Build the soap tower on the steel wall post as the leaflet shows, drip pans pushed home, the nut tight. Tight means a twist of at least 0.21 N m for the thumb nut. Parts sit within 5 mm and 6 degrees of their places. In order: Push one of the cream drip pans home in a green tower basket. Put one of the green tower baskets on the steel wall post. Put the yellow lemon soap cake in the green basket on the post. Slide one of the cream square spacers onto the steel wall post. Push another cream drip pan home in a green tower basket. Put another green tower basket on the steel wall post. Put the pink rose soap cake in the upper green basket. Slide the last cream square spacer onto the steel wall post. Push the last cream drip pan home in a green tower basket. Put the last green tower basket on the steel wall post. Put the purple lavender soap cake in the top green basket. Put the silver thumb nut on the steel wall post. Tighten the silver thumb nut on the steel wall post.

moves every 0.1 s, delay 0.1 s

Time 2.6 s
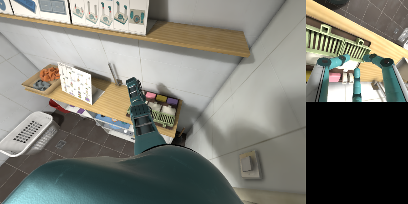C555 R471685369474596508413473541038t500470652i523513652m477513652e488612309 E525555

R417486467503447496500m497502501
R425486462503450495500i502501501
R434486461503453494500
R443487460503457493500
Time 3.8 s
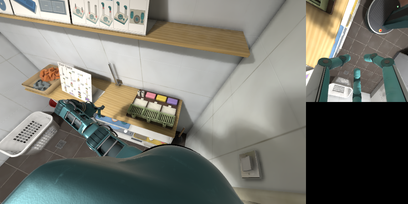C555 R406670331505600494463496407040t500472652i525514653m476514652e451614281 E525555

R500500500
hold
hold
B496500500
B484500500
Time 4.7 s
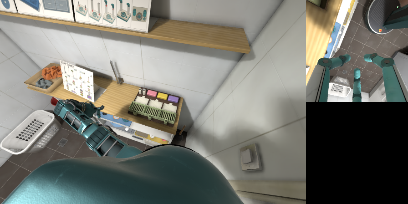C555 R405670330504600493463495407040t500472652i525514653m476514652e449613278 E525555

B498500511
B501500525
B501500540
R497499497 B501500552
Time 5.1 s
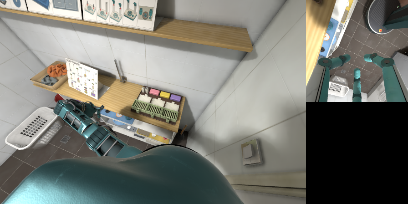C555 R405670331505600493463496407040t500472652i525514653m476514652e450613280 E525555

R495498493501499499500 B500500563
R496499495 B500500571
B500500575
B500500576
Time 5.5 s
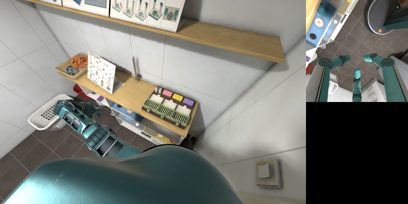C555 R406670331505600494463496407040t500472652i525514653m476514652e451613282 E525555

B500500574
B500500569
B500500561
B500500550
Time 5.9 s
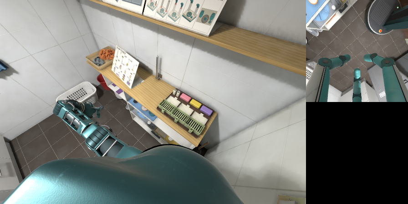C555 R405670331505600494463496407040t500472652i525514653m476514652e450613280 E525555

R501500500 B500500538
B500500524
B500500509
R502500501 B503500494
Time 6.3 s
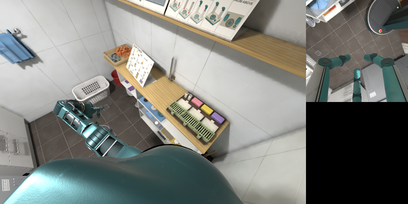C555 R405670331505600494463496407040t500472652i525514653m476514652e451613281 E525555

R501500501 B507500480
B512500468
R502500503500501501500 B516499457
B521499447
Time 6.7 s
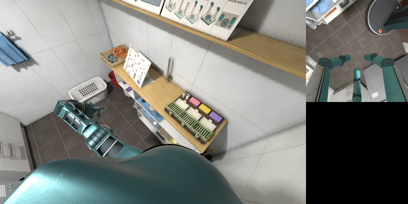C555 R406670332506600494463496407040t500472652i525514653m476514652e451613282 E525555

R503500502 B524499438
B527498432
B529498425
R501499500 B531498422
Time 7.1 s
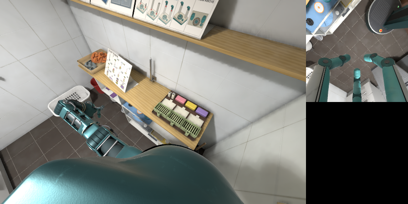C555 R406670331505600494463496407040t500472652i525514653m476514652e451614281 E525555

B531498421
B531498420
B531498422
B529498428
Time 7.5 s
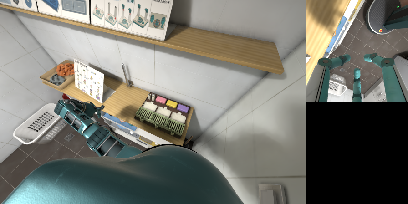C555 R406670331505600494463496407040t500472652i525514653m476514652e451614281 E525555

B526498434
B523498442
B520499451
R499500498 B515499463
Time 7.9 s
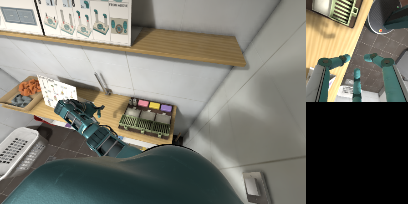C555 R406670331505600494463496407040t500472652i525514653m476514652e452614282 E525555

B510499474
B506499485
R498499497 B502500493
B500500490
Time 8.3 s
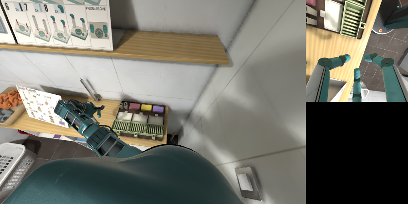C555 R406670331504600494463496407040t500472652i525514653m476514652e451614280 E525555

B499500478
R501500501 B500500465
B500500454
B500500445
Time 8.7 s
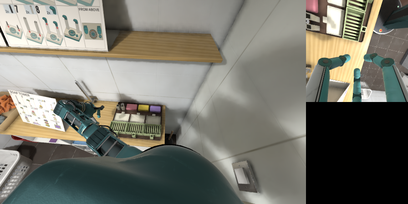C555 R406670331505600494463496407040t500472652i525514653m476514652e452614282 E525555

B500500437
R501500500 B500500430
B500500425
B500500421
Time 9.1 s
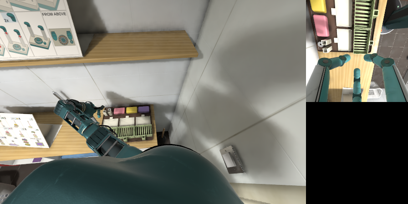C555 R406670331505600494463496407040t500472652i525514653m476514652e452614282 E525555

B500500419
B500500420
B500499422
B500499426
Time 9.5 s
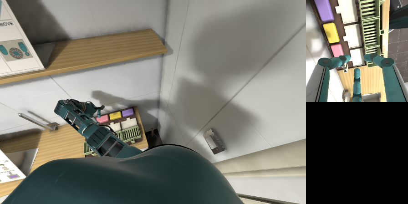C555 R406670331505600494463496407040t500472652i525514653m476514652e451614281 E525555

B500499431
B500499439
B499499448
B499499458
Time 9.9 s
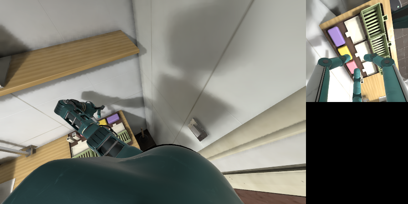C555 R406670331505600494463496407040t500472652i525514653m476514652e452614282 E525555

R499499499 B500499468
B500499480
R499500499
R499500499
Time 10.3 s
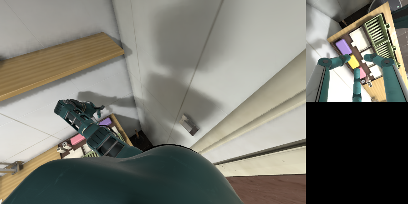C555 R406670331505600494463496407040t500472652i525514653m476514652e451614281 E525555

hold
hold
hold
hold
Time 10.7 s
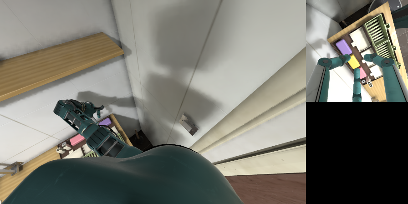C555 R406670331505600494463496407040t500472652i525514653m476514652e451614281 E525555

B500500500 E502500
E516498
E544495
E578492
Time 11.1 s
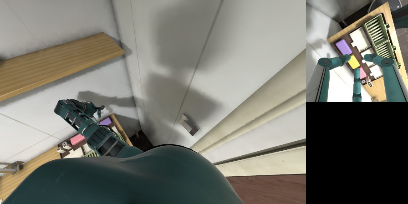C555 R406670332505600494462496407040t500472652i525514653m476514652e451614281 E525555

E610489
E632486
E641485
E636485
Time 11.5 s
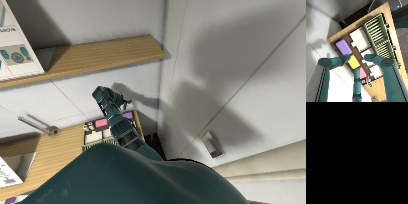C553 R444671357502600493434496425040t500472652i525514653m476514652e470614295 E544553

E617488
E586491
hold
hold
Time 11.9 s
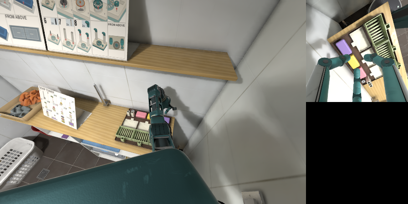C549 R526672367498600493403496475040t500472652i525514653m476514652e512616301 E578549

hold
hold
hold
hold
hold
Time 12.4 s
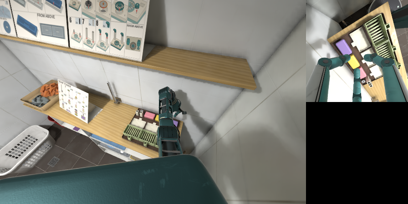C549 R537672364497600493402496483040t500472652i525514653m476514652e518616299 E583549

R500501500
R500504500e500504500
R500510500e500511500
R500517500e500518500
R500523500e500521500
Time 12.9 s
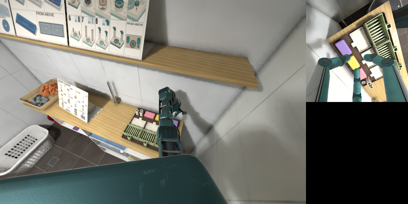C549 R537672364497600493402496483040t500472652i525514653m476514652e518615300 E583549

R500528500e500522500
R500525500e500522500
R500522500e500522500
R500521500e500522500
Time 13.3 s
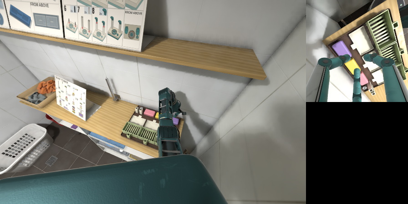C549 R536674364497600493402496482040t500472652i525514653m476514652e518615299 E583549

R500522499e500522500
R500521499e500522500
R500520500e500521500
R500521500e500521500
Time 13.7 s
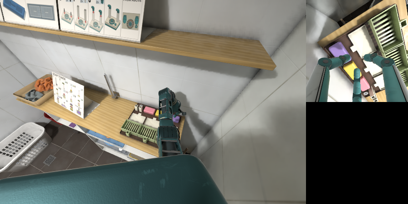C549 R536674364497600493402496483040t500472652i525514653m476514652e518615299 E583549

R500521500e500521500
R500521500e500521500
R500520500e500521500
R500517500e500521500
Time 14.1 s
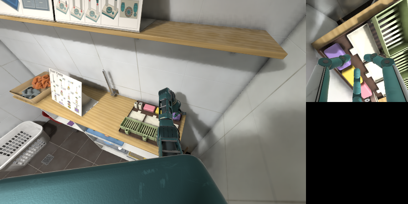C549 R536674364497600493402496483040t500472652i525514653m476514652e518615299 E583549

R500512500e500520500
R500507500
hold
hold
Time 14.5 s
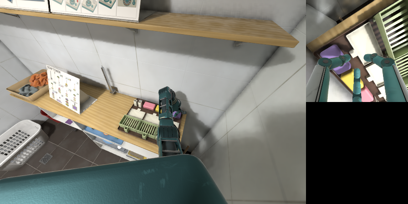C549 R536672365497600493402496483040t500472652i525514653m476514652e518616299 E583549

hold
hold
R502502498
R503504497
R503505496500501500500
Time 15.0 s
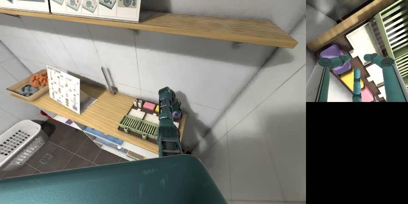C549 R537673364497600493402496483040t500472652i525514653m476514652e518616299 E583549

R503504497
R502503498
hold
hold
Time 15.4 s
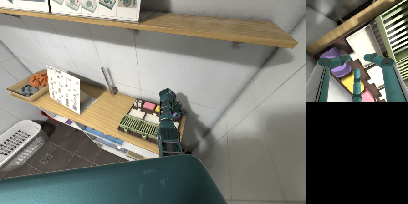C549 R538674363497600493401496483040t500472652i525514653m476514652e518617298 E583549

hold
R500502500
R501506500
R501512499
R501516499
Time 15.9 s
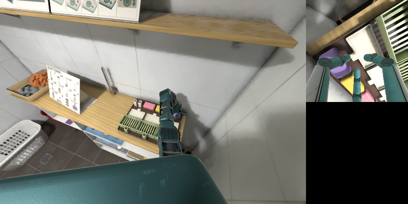C549 R538675363497600493401496483040t500472652i525514653m476514652e518617298 E583549

R501517500
R501515500500501500500
R500511500
R500507500
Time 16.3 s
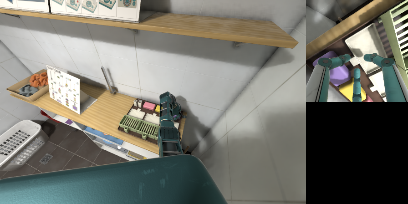C549 R538681363497600493401496484040t500472652i525514653m476514652e519617299 E583549

hold
hold
hold
hold
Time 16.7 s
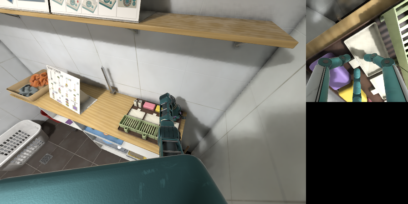C549 R538684363497600493401496484040t500472652i525514653m476514652e519616299 E583549

R500502500
R500503500
R500503500
Rt500505500i495497500m504498500
hold
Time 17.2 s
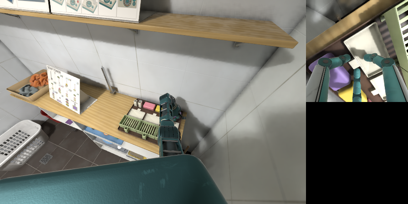C549 R538685363497600493401496484040t500472652i525514653m476514652e519616299 E583549

R500503500t500505500m504498500
R500503500t500505500i495497500m504497500
Rt500499500m500500499
Rt500499500i495497500
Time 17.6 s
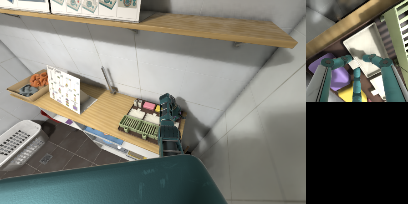C549 R538685363497600493401496484033t500476653i522513653m478513653e519616300 E583549

Ri495497500
Ri495497500
Ri496498500m499500500
Ri496498500
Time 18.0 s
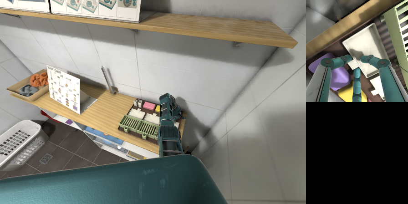C549 R538684363497600493401496484030t500475653i517510652m478513652e519616300 E583549

Ri497498501
Ri497498501
Ri497498501
Ri497498501
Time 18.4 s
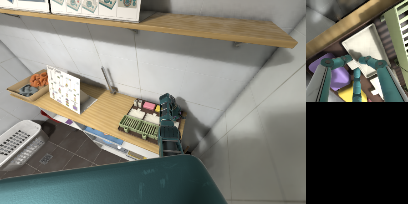C549 R538684363497600493401496484026t500475653i511507652m477513652e519616300 E583549

Ri496498500
R500503500i496498500
Ri496498500
Ri496498500
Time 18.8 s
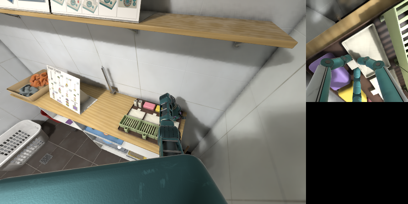C549 R538684363497600493401496484024t500475653i508505652m477513652e519616300 E583549

Rt500502499i500500501
Rt500508497i494497496m507496497
Rt500514495i488493492m514492494
Rt500517493i484491488m518489491
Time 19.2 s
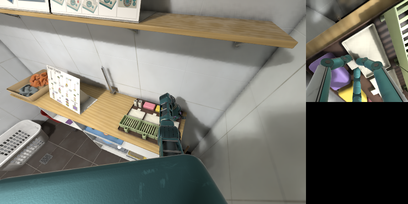C549 R538684363497600493401496484020t500476653i505503651m478513652e519616300 E583549

hold
Ri486492490
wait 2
R500499500
R500497499
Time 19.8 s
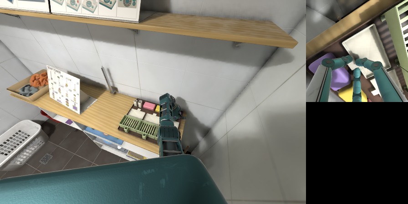C549 R538685363497600493401496484016t500478652i503502650m480512651e519616300 E583549

R500496499t500512495i489494493m514492494
R500496499t500510496i492495495m511494496
hold
Rm512493495
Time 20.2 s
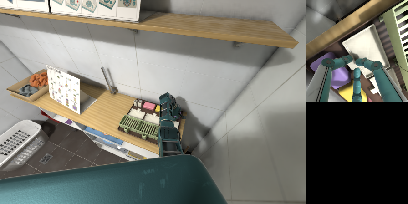C549 R538683363497600493401496484017t500478652i504502650m479512651e519617299 E583549

R500499500
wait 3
R500500498
R499500497499500501500
R499500495499499501500
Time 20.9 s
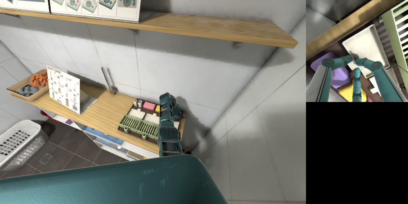C549 R538683363497600493401496484017t500478652i504502650m479512652e519617299 E583549

R499500494499499501500
R498500492498499501500
R498499493
R498500494
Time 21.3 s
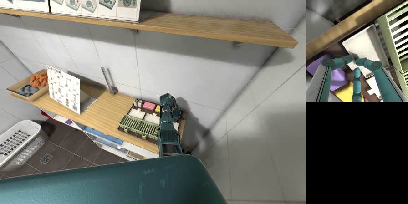C549 R537683360496599490402494483017t500478652i504502650m479512652e519619297 E583549

R498500495
R498500495
R498501495
R499501496
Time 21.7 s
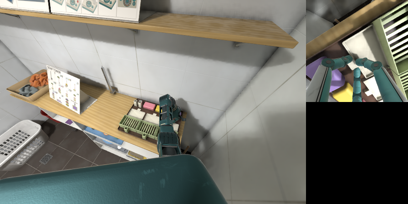C549 R537683358496599490402494483017t500478652i504502650m479512652e518622295 E583549

hold
R500500499
hold
Ri492496495
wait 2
R499499497
R498500495
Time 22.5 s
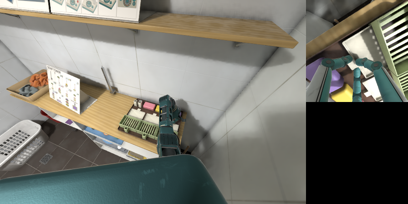C549 R536683357496599490402494483017t500478652i504502650m479512652e518623293 E583549

R496501491
R495500489
R495500489
R497500493t500508497i494497497m510495496
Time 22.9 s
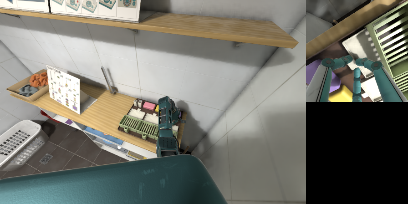C549 R535683353496599490402494483017t500478652i504502650m479512652e517627290 E583549

R499500496t500503499i498499499m503498499
Rt500499500i501500500m499500500
Rt500499500m499501500
Rt500498500i502501500m498501500
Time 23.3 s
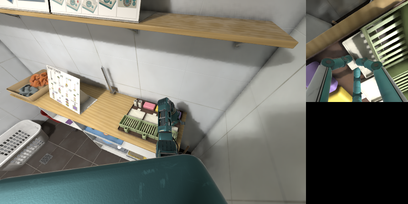C549 R534683352496599490402494483019t500477653i505503651m479512652e517628288 E583549

Rt500498500i502501500m498501500
Rt500495500i506504500m496503500
Ri512507501
Rt500499499i515509501m498501500
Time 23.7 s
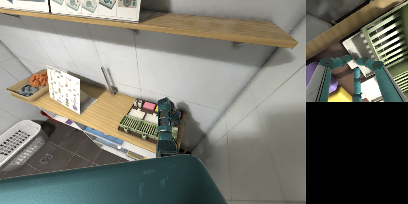C549 R534683352496599490402494483025t500474653i507504651m476514652e517628288 E583549

Rt500502500m501500501
Ri507504501m502499501
Rm503498500
R500499500
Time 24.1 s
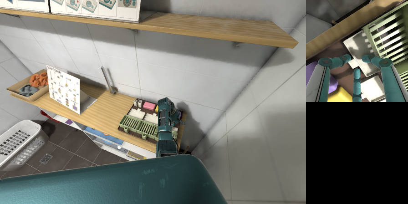C549 R534683352496599490402494483037t500473652i520512652m474515652e517628288 E583549

hold
R500498500i501501500
R500497501
R500494502500499500500t500503500i498499500m502499500
